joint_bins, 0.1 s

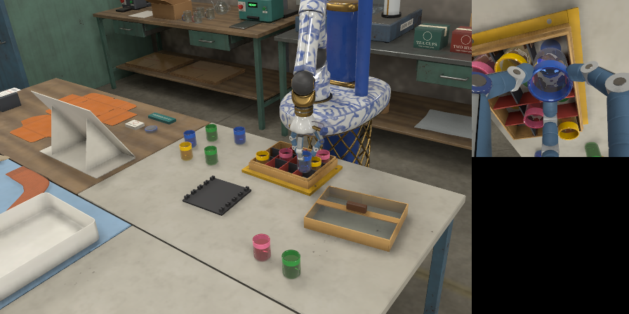R joints -40 28 -11 119 9 34 63, 400 203 119, -1 0 -100, 76 -65 0, 40, tips 0 -28 146, 23 14 145, -25 14 145. Torso joints 578. Base. Camera 1557 1038 887, -62 -62 -47, -68 73 -8

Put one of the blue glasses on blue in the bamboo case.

131 131 130 129 132 122 125 45 128 128 128 128 128 128 128 128 128 128 128 128 128
